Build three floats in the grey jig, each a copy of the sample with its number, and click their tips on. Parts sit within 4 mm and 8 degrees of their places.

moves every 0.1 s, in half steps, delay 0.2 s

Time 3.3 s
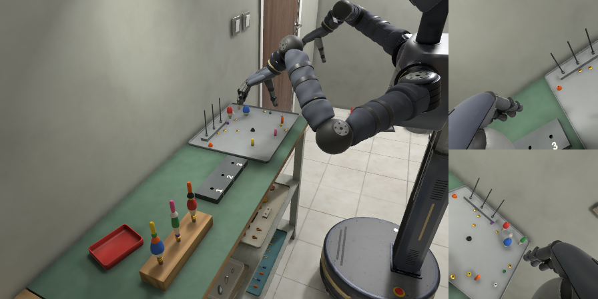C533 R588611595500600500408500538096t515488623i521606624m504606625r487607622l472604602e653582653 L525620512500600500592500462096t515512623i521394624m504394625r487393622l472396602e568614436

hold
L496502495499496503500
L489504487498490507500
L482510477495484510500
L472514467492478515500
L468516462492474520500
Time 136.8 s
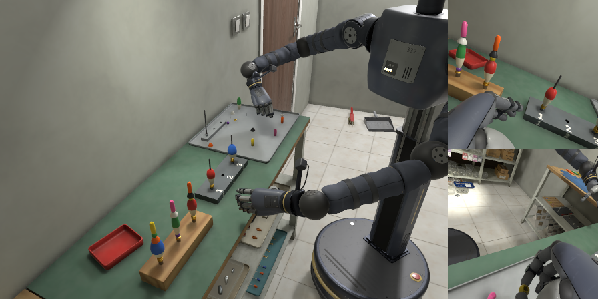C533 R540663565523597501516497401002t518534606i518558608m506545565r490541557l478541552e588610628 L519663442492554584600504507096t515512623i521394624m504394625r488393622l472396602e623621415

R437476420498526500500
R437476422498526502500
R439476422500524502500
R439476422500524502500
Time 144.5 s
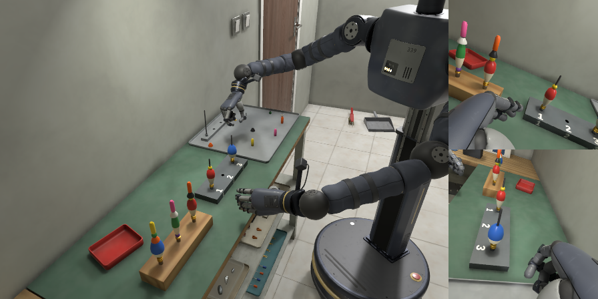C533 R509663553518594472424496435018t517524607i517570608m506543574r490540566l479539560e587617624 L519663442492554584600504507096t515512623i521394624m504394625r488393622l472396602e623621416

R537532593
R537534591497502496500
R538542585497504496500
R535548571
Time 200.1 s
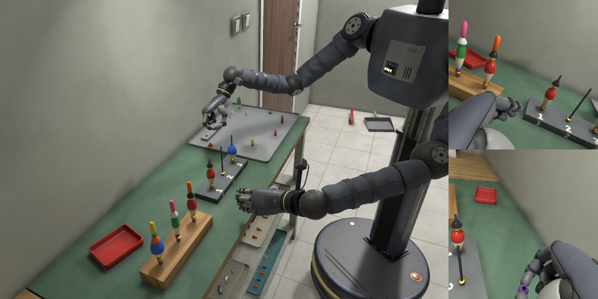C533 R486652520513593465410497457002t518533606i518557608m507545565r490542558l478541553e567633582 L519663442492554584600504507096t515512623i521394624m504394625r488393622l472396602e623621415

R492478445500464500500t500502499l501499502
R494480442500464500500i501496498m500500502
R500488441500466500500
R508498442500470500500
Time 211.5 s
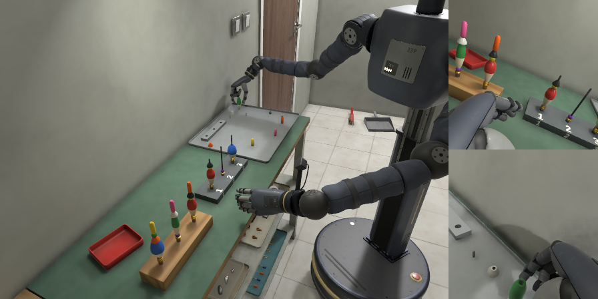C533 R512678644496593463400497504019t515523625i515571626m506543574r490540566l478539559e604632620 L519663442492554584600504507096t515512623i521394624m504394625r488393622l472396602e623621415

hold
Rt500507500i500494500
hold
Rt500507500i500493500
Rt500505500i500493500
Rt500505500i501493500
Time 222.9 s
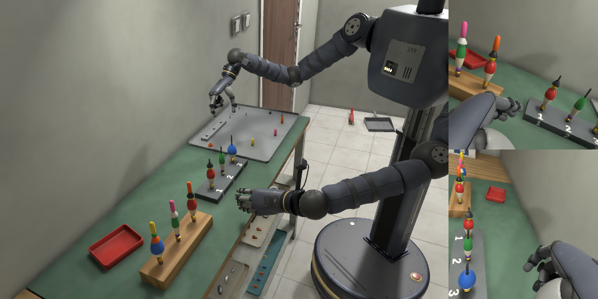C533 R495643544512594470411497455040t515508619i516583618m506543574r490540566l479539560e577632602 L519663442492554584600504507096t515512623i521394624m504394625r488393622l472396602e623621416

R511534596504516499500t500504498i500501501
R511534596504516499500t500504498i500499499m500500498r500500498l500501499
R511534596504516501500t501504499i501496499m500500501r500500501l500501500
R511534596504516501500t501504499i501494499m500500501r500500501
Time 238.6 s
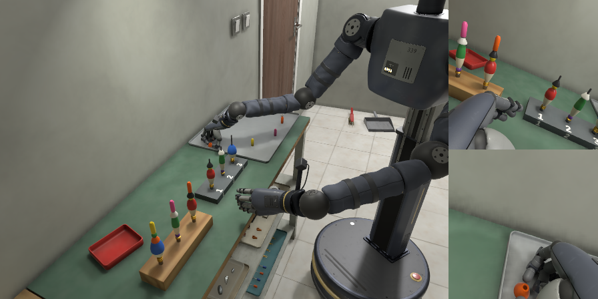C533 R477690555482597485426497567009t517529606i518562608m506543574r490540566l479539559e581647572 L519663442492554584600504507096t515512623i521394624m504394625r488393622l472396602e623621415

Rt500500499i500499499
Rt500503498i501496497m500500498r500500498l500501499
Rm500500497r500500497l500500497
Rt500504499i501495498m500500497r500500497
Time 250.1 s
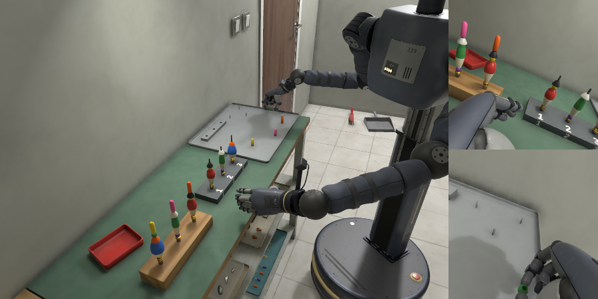C533 R549682621483597485423496564002t518533606i518558608m507544567r490541560l479540554e656642604 L519663442492554584600504507096t515512623i521394624m504394625r488393622l472396602e623621415

R454466413498478500500e450510515
R454468413498476500500
R454468413500476500500
R453466411500476500500t500502499i501496498
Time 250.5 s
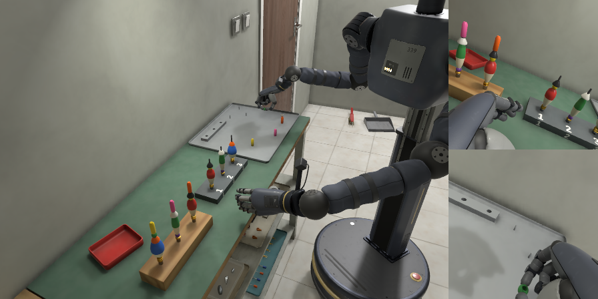C533 R539674602486597482414496551002t518533606i518558608m507544568r490541560l479540554e645644607 L519663442492554584600504507096t515512623i521394624m504394625r488393622l472396602e623621415

R453466411498476500500m500500499r499501499
R454468413498476500500t500503499m500501498l500501499
R454468413500476500500r500501498
R454466413500476500500i501495497m500500498r500501498l500500499
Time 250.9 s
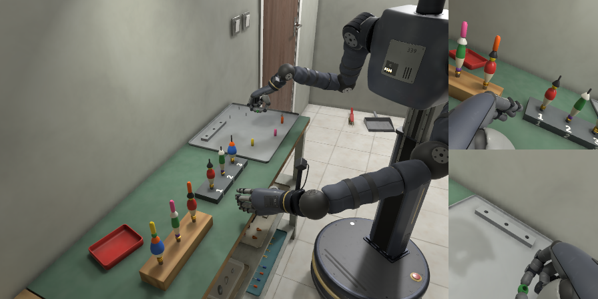C533 R529667582489597480406496534002t518533606i519557608m507544567r490541560l479540554e628646608 L519663442492554584600504507096t515512623i521394624m504394625r488393622l472396602e623621415

R454466413500476500500t500502499m500500499
R454466413498474500500
R454466413498476500500t500503498
R453468411498476500500i500496498l501500499
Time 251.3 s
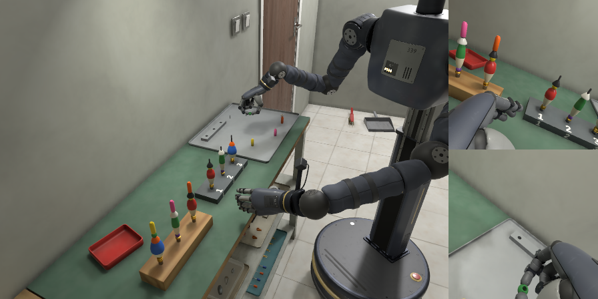C533 R519660563493598479401497515002t518533607i519557608m507544565r490542558l478541553e608646605 L519663442492554584600504507096t515512623i521394624m504394625r488393622l472396602e623621415

R453468411500476500500t500502498
R456466412500476500500
R456466412498476500500t500502499
R456470412498478500500
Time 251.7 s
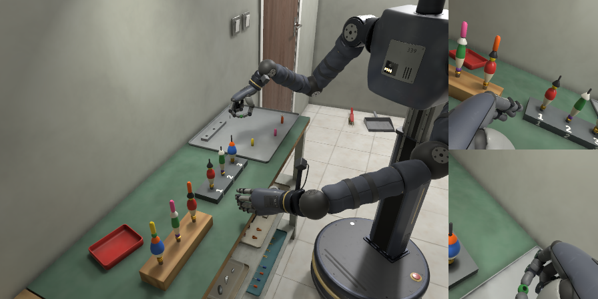C533 R509652543498598478400497497002t518534606i518557608m507544565r490542558l479541552e589643597 L519663442492554584600504507096t515512623i521394624m504394625r488393622l472396602e623621415

R464482415498482500500
R476496421498486502500
R489510439498490502500
R499516460
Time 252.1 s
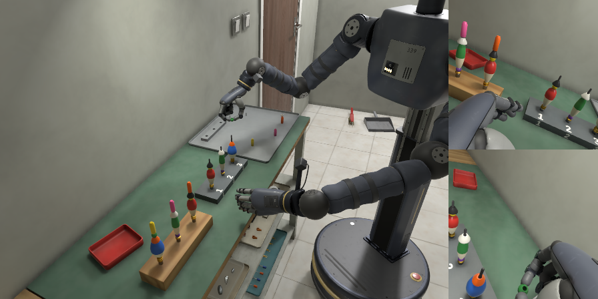C533 R500647524502597478402497481002t518533606i518557608m507544565r490542558l479541552e576640584 L519663442492554584600504507096t515512623i521394624m504394625r488393622l472396602e623621415

R503510481
Rt500501499i500497499m500500501r500500501l500500501
R502500500m500500502r500500502l500500502
hold
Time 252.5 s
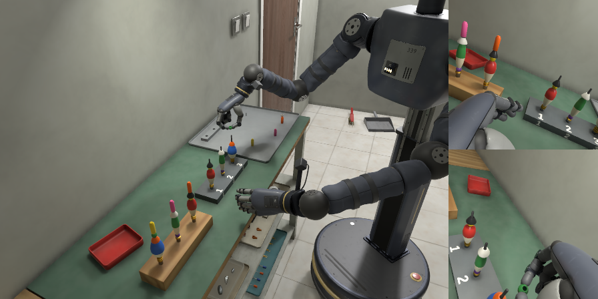C533 R499649516502597478402496478002t518533606i518557608m507544565r490542558l479541552e575641581 L519663442492554584600504507096t515512623i521394624m504394625r488393622l472396602e623621415

R500502498m500500502r500499501
R501504494
R502506487
R503506483
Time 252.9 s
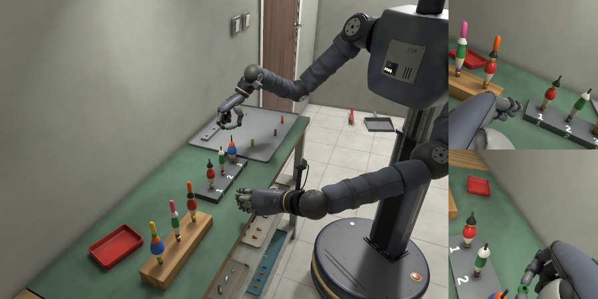C533 R499650516501597477402496478002t518533606i518558608m507544567r490542560l478541554e576641580 L519663442492554584600504507096t515512623i521394624m504394625r488393622l472396602e623621415

R503508483
R502510489
R501510496
R502510500
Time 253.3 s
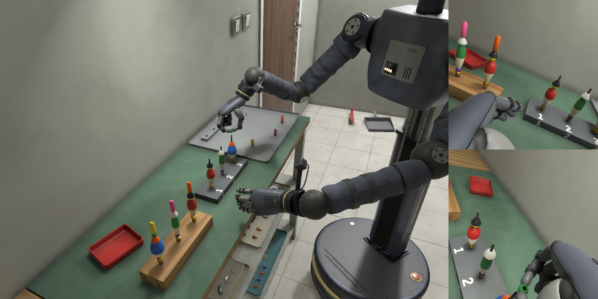C533 R500652513501597477402496478002t518533606i518558608m507544568r490541560l478541554e576642578 L519663442492554584600504507096t515512623i521394624m504394625r488393622l472396602e623621415

R500512500
R500514500
R500514500
R500520500
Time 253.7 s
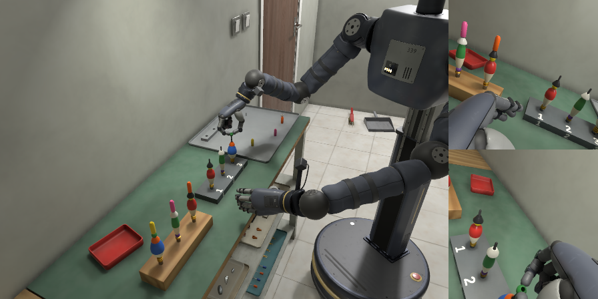C533 R500654512501597477402496478002t518533606i518557608m507544568r490541560l478541554e577643578 L519663442492554584600504507096t515512623i521394624m504394625r488393622l472396602e623621415

R500524500
R500522502
R502518502
R502510500
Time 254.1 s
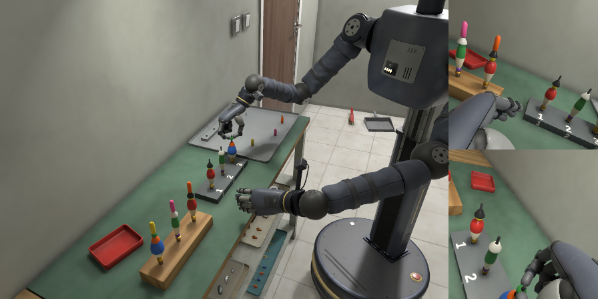C533 R500659512501597477402496478002t518533606i518557608m507544568r490541560l478541554e579644579 L519663442492554584600504507096t515512623i521394624m504394625r488393622l472396602e623621415

R500504500
hold
hold
Ri501496498
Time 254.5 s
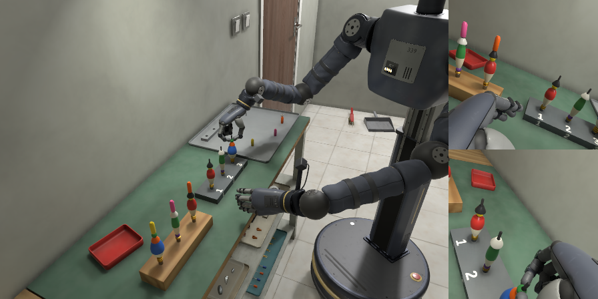C533 R500660512501597477402496478002t518534606i518557608m507544568r490541560l478541554e579644579 L519663442492554584600504507096t515512623i521394624m504394625r488393622l472396602e623621415

Rm500500499
Rt500502499i501495497r500501499l500500499
Rm500500498
Rt500501500i501498499m500500499
Rt499500500i500500501m500500501r500499501l500500501
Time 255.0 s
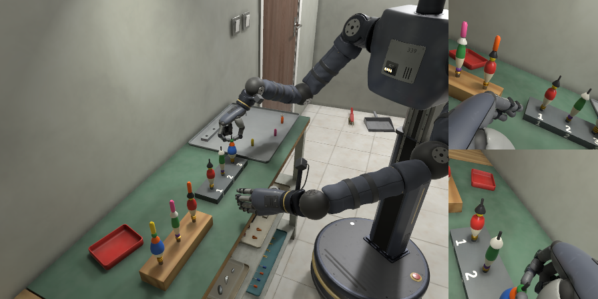C533 R500660512501597477402496478002t518534606i518557608m507544566r490542559l478541553e579644579 L519663442492554584600504507096t515512623i521394624m504394625r488393622l472396602e623621415

Rt500498500i500502500
Rt500497500i499503500
Rt500495500i499504499
Rt500494501i499506500m500500502r500500501l501500501
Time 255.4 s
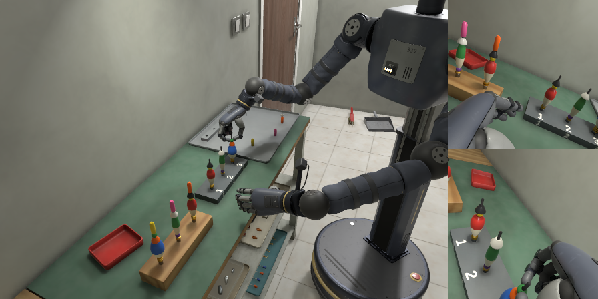C533 R500661513501597477402496478005t518532606i518559608m507544567r490541560l478541554e579644579 L519663442492554584600504507096t515512623i521394624m504394625r488393622l472396602e623621415

Rt500498500m500499504r500500502l500500502
Rm500499505r500501503
R500490502m500500504r500501503l500500502
R499474506r500500502
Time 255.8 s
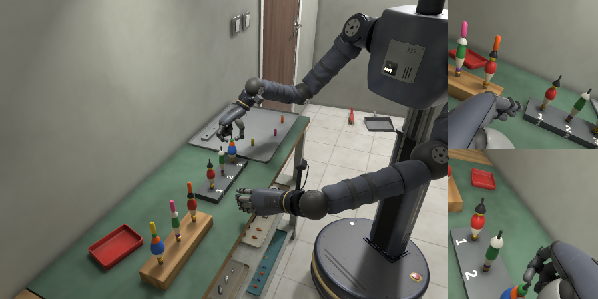C533 R500661513501597477402496478011t518528606i517565608m507543571r490541562l478541556e579644579 L519663442492554584600504507096t515512623i521394624m504394625r488393622l472396602e623621415

R502456510500498500500m500500502r500500502l500500501
R507442515502496500500l500500501
R512432520504492499500r500499501
R517422525506488501500r500499501
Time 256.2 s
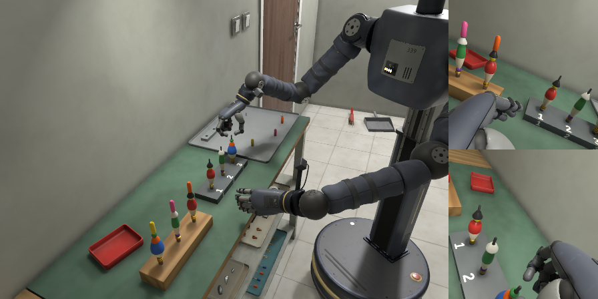C533 R501652515502597478403496477011t518528606i517565608m507543574r490542565l478541557e576642580 L519663442492554584600504507096t515512623i521394624m504394625r488393622l472396602e623621415

R518430523504488501500l501499501
R515448518504492499500l501498502
R510470510504494499500r500500501l501499501
hold
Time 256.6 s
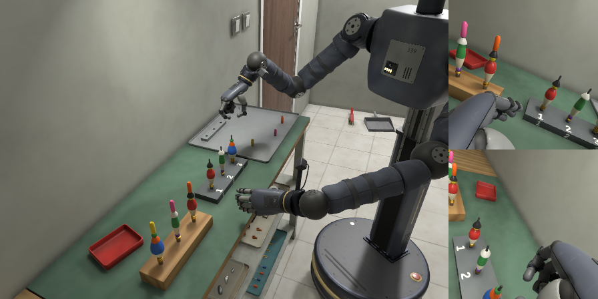C533 R504637520503598481405497469011t518528606i517565608m507543574r490541565l479539559e572637584 L519663442492554584600504507096t515512623i521394624m504394625r488393622l472396602e623621415

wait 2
R500500500
Rt500499502i500501502
Rt500494509i498509510
Rt499480517i497524516
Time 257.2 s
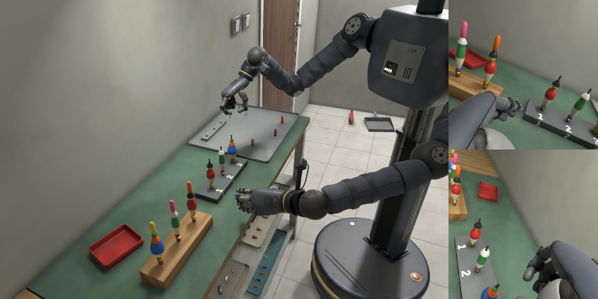C533 R505636520503598482405497468011t518528606i517565608m507543574r490541566l479539559e571636584 L519663442492554584600504507096t515512623i521394624m504394625r488393622l472396602e623621415

Rt499469515i498532512
Rt498470507i500525504
Rt499481500i501512500
Rt499491498i501506499
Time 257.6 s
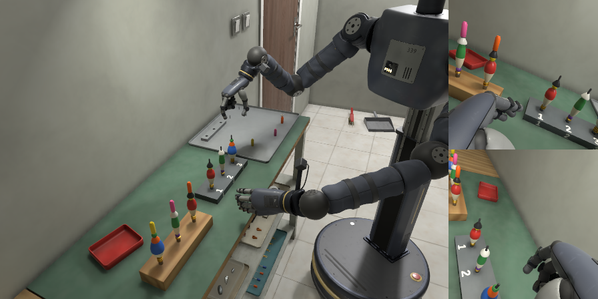C533 R504636520503598482405497468053t517502625i514596625m507543574r490541566l479539559e571636584 L519663442492554584600504507096t515512623i521394624m504394625r488393622l472396602e623621415

Rt499496499
hold
hold
R505506507500498500500t500514501i500492501
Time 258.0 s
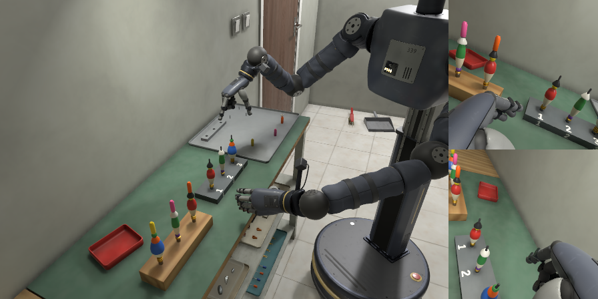C533 R504636520503598482405497468071t515488623i515605624m507543574r490541566l479539559e571636584 L519663442492554584600504507096t515512623i521394624m504394625r488393622l472396602e623621415

R509514515502494502500t500512501i500489501
R511518518502492502500t500512500i500488500
R512520520502492502500t500512500i500492499
R517526525504490501500t500514500i500490499
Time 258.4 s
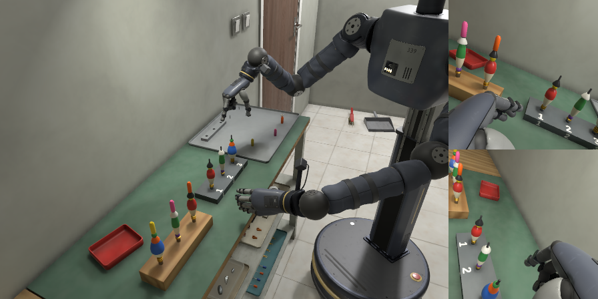C533 R506638522503599483406497465054t515500624i515594626m507543574r490541566l479539559e573637587 L519663442492554584600504507096t515512623i521394624m504394625r488393622l472396602e623621415

R520532531505488503500t500514500i500487500
R521536535505488503500t500512500i500487500
R522536535505486503500t500510500i500488500
R523536537505486503500t500508500i500488500
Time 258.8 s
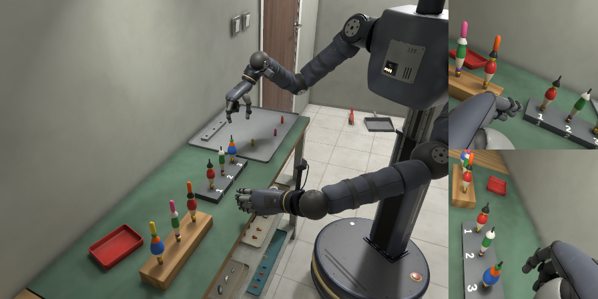C533 R509644528502599486409496458031t515516624i516580625m507543574r490541566l479539559e580639595 L519663442492554584600504507096t515512623i521394624m504394625r488393622l472396602e623621415

R522536535507486503500t500508500i500491500
R521536535507486503500t500502499i500497499m500500499r500500499
R521538535504486501500t500501500i500498500m499500500r500499500
R522538535504488501500
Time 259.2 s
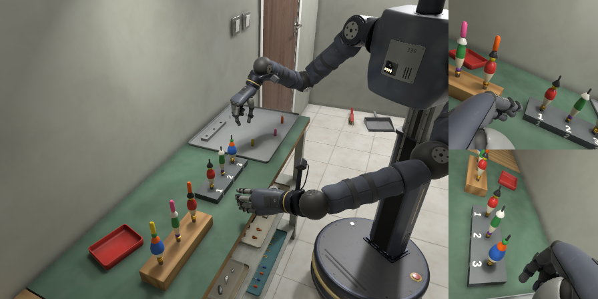C533 R514653536501600491415496448014t515526624i516567625m507543574r490541566l479539559e589638604 L519663442492554584600504507096t515512623i521394624m504394625r488393622l472396602e623621415

R522536533505488503500t500505499i500495499m500500498r500500498l500500499
R520538531505488503500t500501500i499500500m500501500r500501500l500500501
R517540529504488501500t500504499i500496499m500500499r500501499l500500499
R517542525504490501500t500500501i500501501m500500501r500500501l500500501
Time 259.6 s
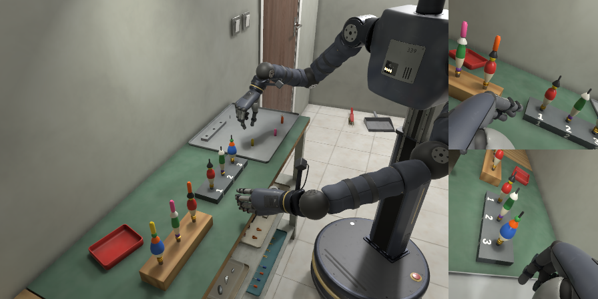C533 R519661544499600494420496440010t515528624i516564625m506543573r490540565l479539559e597637612 L519663442492554584600504507096t515512623i521394624m504394625r488393622l472396602e623621415

R514540524504492501500t500502500i500498500l500500499
R511534516504494501500t500498501i500502501l500500501
R506528509502496502500t500499500m500500501
R503526506
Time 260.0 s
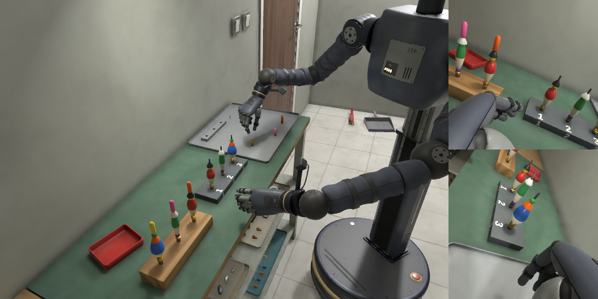C533 R522670550499600498425498434009t515529624i516564625m506543574r490540566l479539559e603637615 L519663442492554584600504507096t515512623i521394624m504394625r488393622l472396602e623621415

R503522504500498500500
R502512502
R502504500
hold
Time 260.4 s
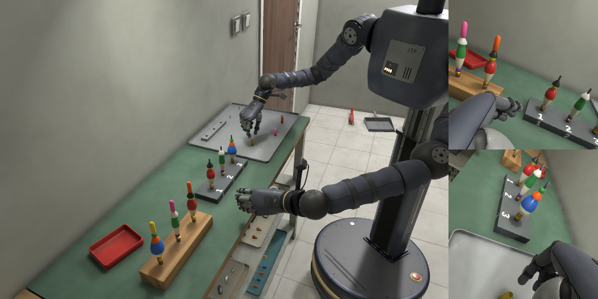C533 R523675551498600498426497432011t515528624i516566626m506543574r490540566l479539560e604637616 L519663442492554584600504507096t515512623i521394624m504394625r488393622l472396602e623621415

hold
R500512500
R498526498
R498532498
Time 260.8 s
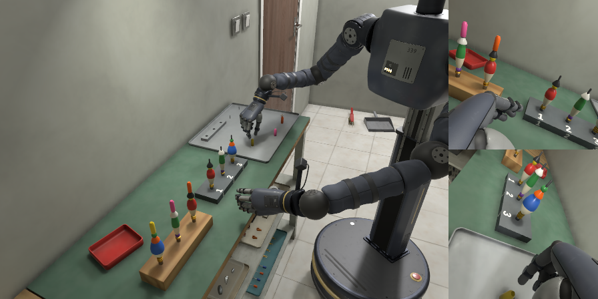C533 R523676551498600498426497432011t515528624i516566626m506543574r490540566l479539560e605637615 L519663442492554584600504507096t515512623i521394624m504394625r488393622l472396602e623621415

R498530500
R500524500
R502516500
hold
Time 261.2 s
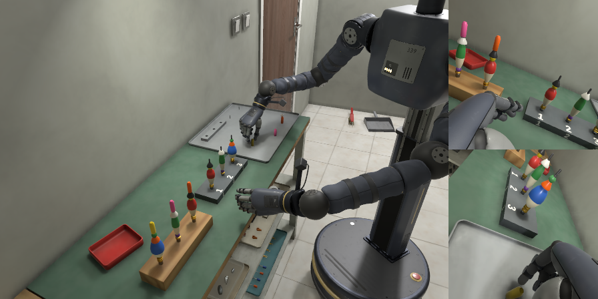C533 R523683551498600498426497432011t515528624i516566626m506543574r490540566l479539560e606639614 L519663442492554584600504507096t515512623i521394624m504394625r488393622l472396602e623621415

R500502500
hold
hold
Rt500504500i500495500
Rt500505500i500494500
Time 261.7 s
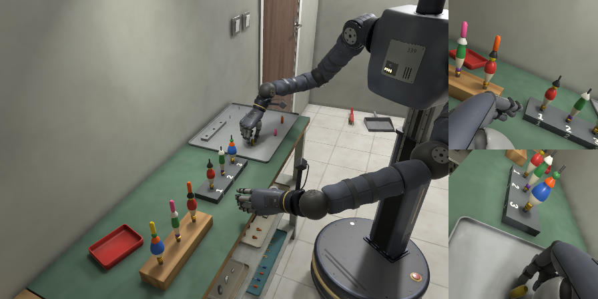C533 R523684551498600498426497432011t515528624i516566626m506543574r490540566l479539560e606639614 L519663442492554584600504507096t515512623i521394624m504394625r488393622l472396602e623621415

Ri500493499
Rt500504500i501493500
Rt500504500
Rt499500500i500499500
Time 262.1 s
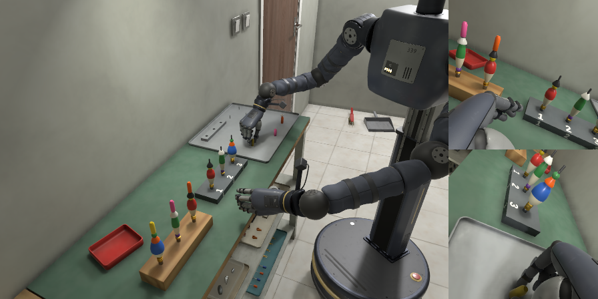C533 R523684551498600498426497432003t515533624i516558626m506543574r490540566l479539560e606639614 L519663442492554584600504507096t515512623i521394624m504394625r488393622l472396602e623621415

Rt500504498i500495497m500500499r500500499l500500499
Rt501508497i501492496m500500497r500500497l501500497
R500498500
R500492500t501508498i501493498m500500497r500500497l501501497
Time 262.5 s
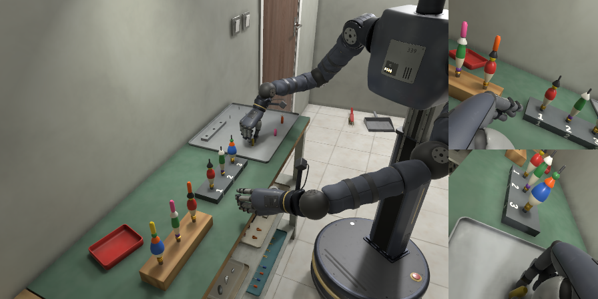C533 R523684551498600498426497432002t515533624i516557625m506543573r490540565l479539559e606639614 L519663442492554584600504507096t515512623i521394624m504394625r488393622l472396602e623621415

R500482500t501508498m500500497r500500497
R500472500m500500497l500500498
R497464496m500500497r500500497l500500498
R482450481
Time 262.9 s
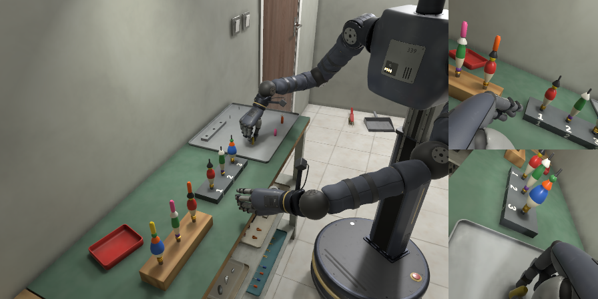C533 R523680551498600498426497432001t515534624i516557625m506544569r491540561l479540555e605638614 L519663442492554584600504507096t515512623i521394624m504394625r488393622l472396602e623621415

R465436464m500500497r500501497l500501498
R453432452
R445430445m500500497r499501498l500501498
R445428443
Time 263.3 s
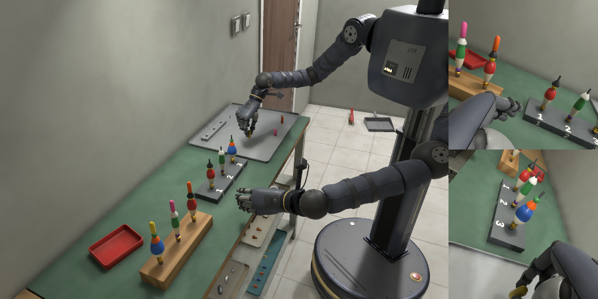C533 R516667544498600498426497432001t515534624i516557625m506544566r491541558l479541553e594637610 L519663442492554584600504507096t515512623i521394624m504394625r488393622l472396602e623621415

R445430443
R445430443m500501498r500501499l500501499
R447430443
R454440437
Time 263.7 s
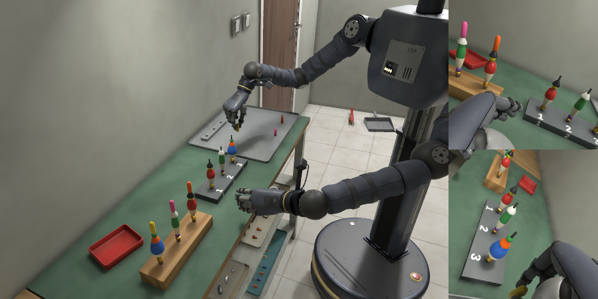C533 R503652531498600498426498432001t515534624i516557625m507544564r490541557l478542551e576634598 L519663442492554584600504507096t515512623i521394624m504394625r488393622l472396602e623621415

R466454437
R488482447
R508504464
R511508482
